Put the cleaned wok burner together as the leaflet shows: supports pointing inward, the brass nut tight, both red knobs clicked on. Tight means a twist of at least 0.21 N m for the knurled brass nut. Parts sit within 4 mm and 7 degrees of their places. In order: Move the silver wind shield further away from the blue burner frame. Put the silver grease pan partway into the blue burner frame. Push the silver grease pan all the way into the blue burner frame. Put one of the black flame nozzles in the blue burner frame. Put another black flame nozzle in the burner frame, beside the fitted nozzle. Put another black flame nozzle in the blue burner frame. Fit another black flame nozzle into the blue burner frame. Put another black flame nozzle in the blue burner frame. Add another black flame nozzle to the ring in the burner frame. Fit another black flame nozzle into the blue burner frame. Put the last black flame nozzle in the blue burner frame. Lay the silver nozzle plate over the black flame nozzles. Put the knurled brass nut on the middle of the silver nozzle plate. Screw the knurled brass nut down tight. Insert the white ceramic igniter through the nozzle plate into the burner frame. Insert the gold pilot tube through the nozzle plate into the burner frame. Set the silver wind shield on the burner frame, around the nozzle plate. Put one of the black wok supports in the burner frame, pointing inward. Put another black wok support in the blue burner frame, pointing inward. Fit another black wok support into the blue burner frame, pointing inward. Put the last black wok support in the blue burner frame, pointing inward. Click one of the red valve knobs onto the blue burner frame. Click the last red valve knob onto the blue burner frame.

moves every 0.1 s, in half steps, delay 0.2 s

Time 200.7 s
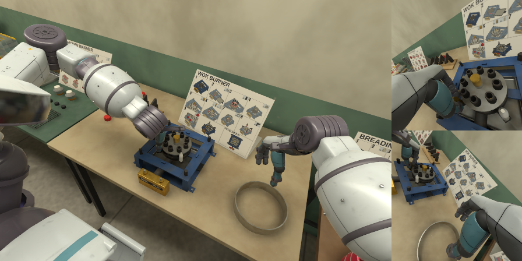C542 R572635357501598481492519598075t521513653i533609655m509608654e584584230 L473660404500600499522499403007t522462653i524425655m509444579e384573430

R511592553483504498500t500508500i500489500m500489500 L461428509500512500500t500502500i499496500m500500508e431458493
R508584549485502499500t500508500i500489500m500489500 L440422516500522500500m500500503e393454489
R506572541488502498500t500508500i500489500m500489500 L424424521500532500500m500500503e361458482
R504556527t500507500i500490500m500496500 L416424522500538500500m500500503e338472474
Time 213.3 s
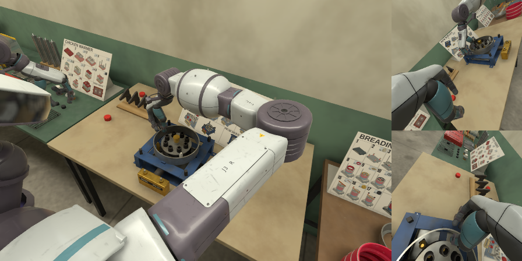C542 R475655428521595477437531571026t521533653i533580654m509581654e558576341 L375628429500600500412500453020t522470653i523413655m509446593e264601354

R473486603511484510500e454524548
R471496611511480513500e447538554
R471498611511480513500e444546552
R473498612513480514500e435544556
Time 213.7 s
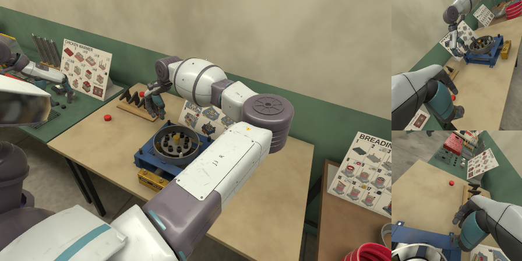C542 R470649446517597484429523567029t521533653i533583654m509583655e551578348 L375628429500600500412500453020t522470653i523413655m509446593e264601354

R471502611513480514500
R473502612513480514500
R474504610511482513500
R477506601511484513500
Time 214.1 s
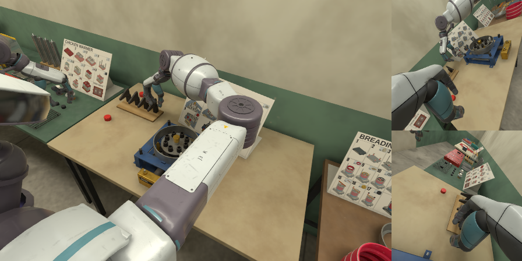C542 R464649469508599493418511557029t521533653i533583654m509583655e537587360 L375628429500600500412500453020t522470653i523413655m509446593e264600354

R479510584508486511500
R486522553506492505500
R491528527504496502500
R499522511
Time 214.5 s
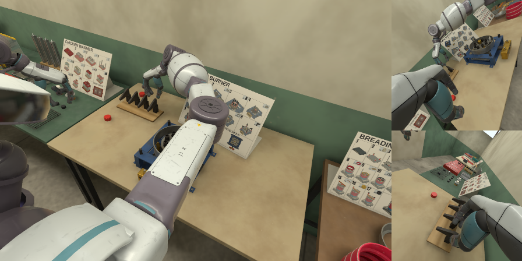C542 R460650488500600498412500548029t521533653i533583654m509583655e517596371 L375628429500600500412500453020t522470653i523413655m509446593e264600354

R503508504503500499500
R502500501e505496498
Re505494498
hold
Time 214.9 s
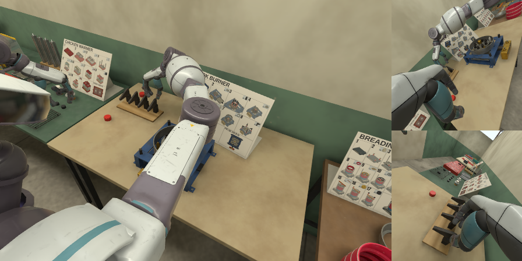C542 R459654490500600500412500547029t521533653i533583654m509583655e512599373 L375628429500600500412500453020t522470653i523413655m509446593e264600354

hold
R500500500
R500506500t500503500i500497500m500496500
R498514499t500505500i500496500m500495500
R496528498i500496500m500495500
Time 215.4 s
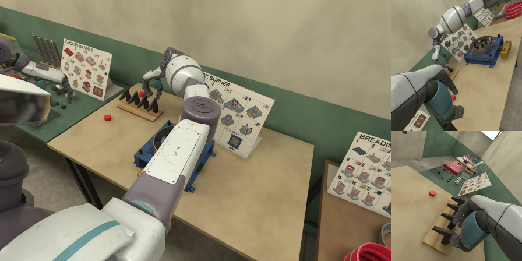C542 R459654490500600500412500547029t521533653i533583654m509583655e512598373 L375628429500600500412500453020t522470653i523413655m509446593e264601354

R498542499t500504500i500496500m500495500
R500550500t500504500i500496500m500495500
R500542500t500504500i500496500m500495500
R500526500t500504500i500495500m500495500
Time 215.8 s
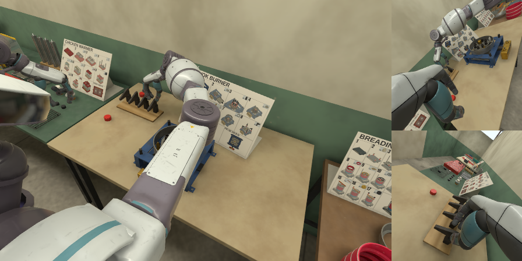C542 R459659490500600500412500547019t521538653i533578654m509577655e512601373 L375628429500600500412500453020t522470653i523413655m509446593e264601354

Rt500504500i500495500m500495500
Rt500504500i500495500m500499500
R500500500t500499500i500495500
Rt500503499i500499499m500497498
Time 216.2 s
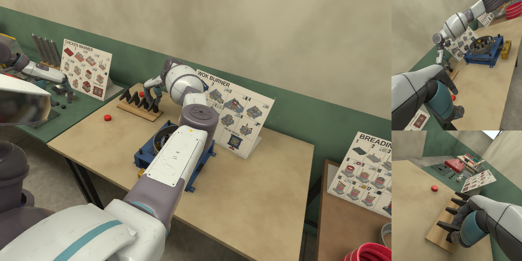C542 R459665490500600500412500547009t522543653i533572655m509571655e511605373 L375628429500600500412500453020t522470653i523413655m509446593e264601354

Rt501510497i499496498m500493497
Rt502518494i499494497m500491496
Rt502519494i498492497m499491496
hold
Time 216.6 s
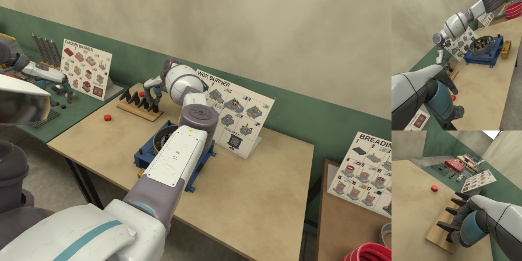C542 R459665490500600500412500547007t522544653i534571654m509570654e511605373 L375628429500600500412500453020t522470653i523413655m509446593e264601354

Ri498492497
hold
hold
R500482500e504484502
R501462498e509474500
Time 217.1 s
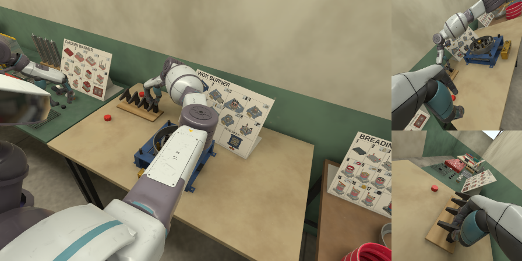C542 R459665490500600500412500547005t522545653i533571654m508570654e511605373 L375628429500600500412500453020t522470653i523413655m509446593e264601354

R506436492e522464496
R515422483500502500500e539460486
R535412468502510501500e574456471
R547416452501518503500e601452453
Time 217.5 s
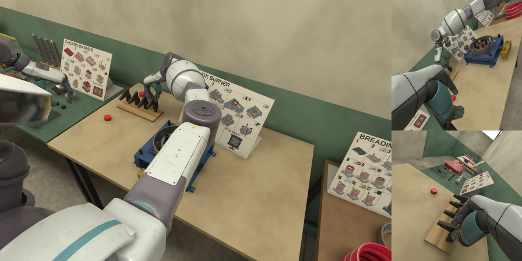C542 R460657489500600500412500547005t522545653i533571654m508570654e513601373 L375628429500600500412500453020t522470653i523413655m509446593e264601354

R564430438499524502500e616454437
R570448431498526504500e613462430
R575464426498526504500e611468420
R576474424500526504500e604472417
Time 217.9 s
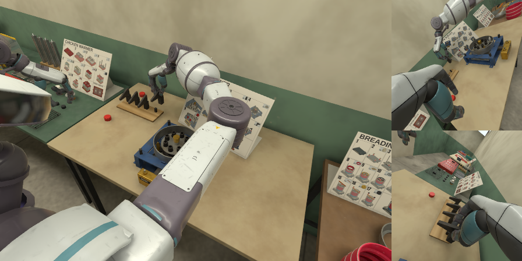C542 R470642479500600501419499558005t522545653i533571654m508570654e531592364 L375628429500600500412500453020t522470653i523413655m509446593e264601354

R577492421499524502500e598484411
R579490422499524502500e587478410
R580500420499524502500e581482409
R579496422499526502500e576484406
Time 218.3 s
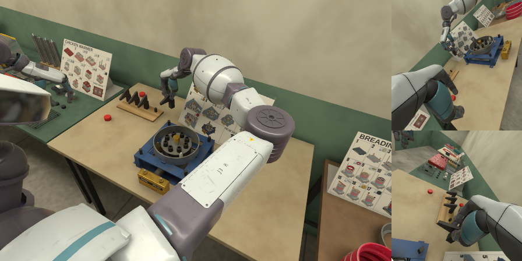C542 R485638464499600502430498572005t522545653i533571654m508570654e553586347 L375628429501600500412500453020t522470653i523413655m509446593e264601353

R579502422499526502500e569490407
R578496423499524502500e562482404
R578494423499524502500e555480403
R579498422499524502500e551490402
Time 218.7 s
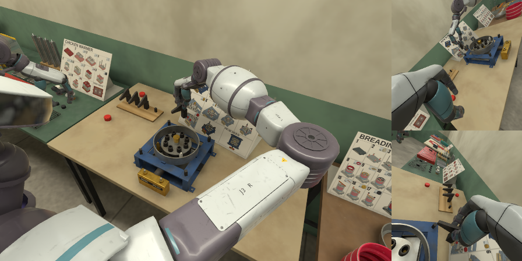C542 R501638448498600502445497583005t522545653i533571654m508570654e568583328 L375628429500600500412500453020t522470653i523413655m509446593e264602354

R579502422499526502500e546496400
R578498423499524502500e540494401 Le500498500
R569496432499522502500e532494413
R556510439497518501500t501517494i499491497e526502424 Le503508504
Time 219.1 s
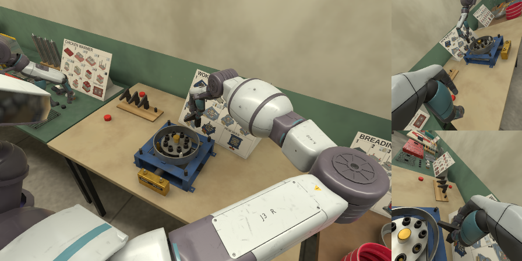C542 R517638432497600503460496592005t522545653i533571654m508570654e579581308 L375627429501600500412500453020t522470653i523413655m509446593e264601353

R541502460500512500500
R526502475
R512514486
R505502496498500499500
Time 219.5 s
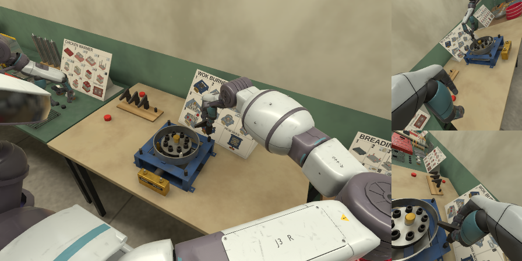C542 R527639422497600504471495595005t522545653i533571654m508570654e584580292 L375627429500600500412500453020t522470653i523413655m509446593e264601354

hold
hold
hold
R499500502
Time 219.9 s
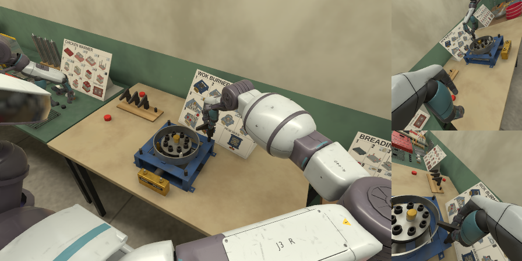C542 R528640420497600503471496596005t522545653i533571654m508570654e585581290 L375628429500600500412500453020t522470653i523413655m509446593e264601354

R499504502
R499508502
R500510500
R500510500
R500510500
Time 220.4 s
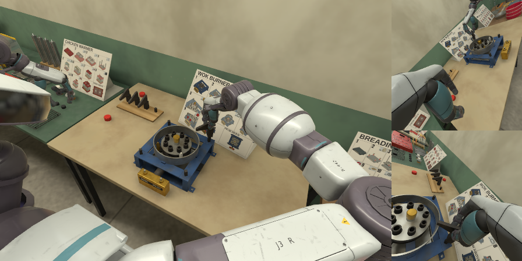C542 R528641421497600503471496596005t522545653i533571654m508570654e585581291 L375628429500600500412500453020t522470653i523413655m509446593e264601354

R500510500
R500510500
R500510500
R500510500
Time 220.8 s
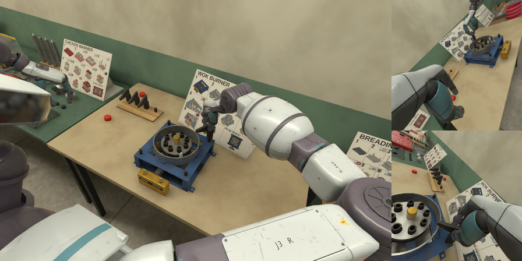C542 R528644421497600503471496596005t522545653i533571654m508570654e585582291 L375628429500600500412500453020t522470653i523413655m509446593e264601354

R498510499
R498510499
R500510500
R500510500
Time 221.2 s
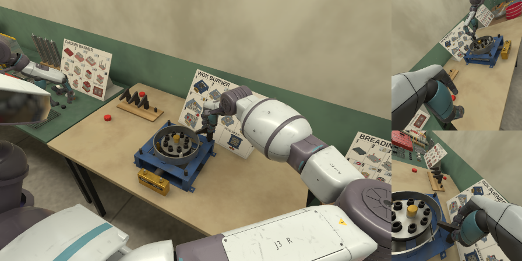C542 R528646421497600503471496596005t522545653i533571654m508570654e585584291 L375628429500600500412500453020t522470653i523413655m509446593e264601354

R500510500
R500510500
R500508500
R500506500
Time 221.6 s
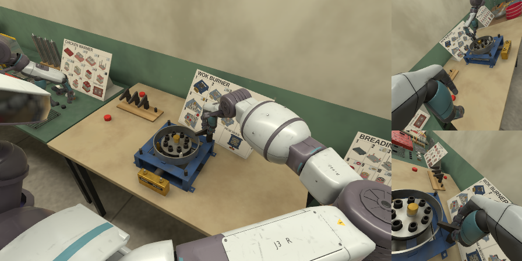C542 R528649421497600503471496596005t522545653i533571654m508570654e585585291 L375628429500600500412500453020t522470653i523413655m509446593e264601354

hold
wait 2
Lt499504501i500494501m499500504
Lt499517503i502483502m498493527
Lt500529502i505471502m498467552
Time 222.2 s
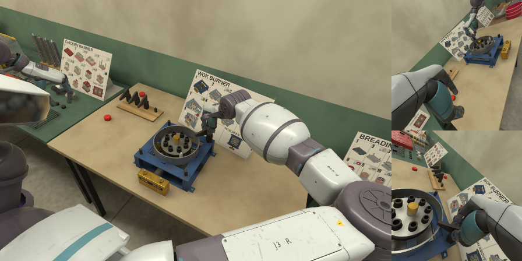C542 R528649421497600503471496596005t522545653i533571654m508570654e585585291 L375628428500600500412500453020t522470653i523413655m509446593e264601354

Lt501533499i509465498m499441552
Lt501527496i506478497m502433531
Li506488497m502460509
Lm502479500
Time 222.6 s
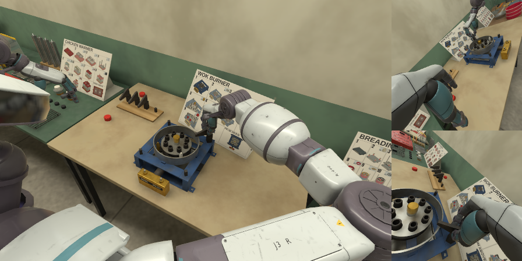C542 R528649421497600503471496596005t522545653i533571654m508570654e585585291 L375628428500600500412500453078t521498655i528383657m507416645e264601354

hold
Lm500495500
hold
hold
